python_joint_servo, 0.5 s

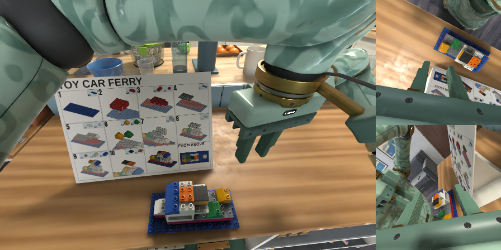R joints 79 28 -34 73 -90 120 109, 545 -108 249, -40 89 -22, 83 25 -50, 60. L joints 129 1 -84 95 152 -115 -19, 397 -70 220, 0 0 -100, -46 89 0, 32. Torso joints 195. Base. Head 10 42. Camera 215 14 434, 73 13 -67, 17 -98 0
right.servo_j([1.384, 0.490, -0.600, 1.279, -1.574, 2.090, 1.895])
right.gripper.move(0.060)
left.servo_j([2.243, 0.019, -1.469, 1.663, 2.645, -2.002, -0.326])
left.gripper.move(0.032)
torso.move(0.195)
base.move(0.000, 0.000, 0.000)
head.move(0.175, 0.735)

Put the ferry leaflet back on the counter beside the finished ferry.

finish()
